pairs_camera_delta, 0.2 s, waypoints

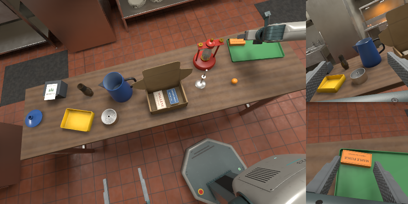R 571 -401 893, 11 -36 93, 99 0 -12, 72. L -122 303 593, -28 -87 40, 95 -20 24, 128. Base. Camera 911, -11 -32 -94

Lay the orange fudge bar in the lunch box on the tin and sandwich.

R: position x=+7 y=-11 z=+33 rotation rx=+0.4 ry=+0.0 rz=+0.2 | L: position x=+0 y=+0 z=+0 rotation rx=+0.1 ry=+0.0 rz=+0.0 | base forward=+0 left=+0 turn_left=+0.0
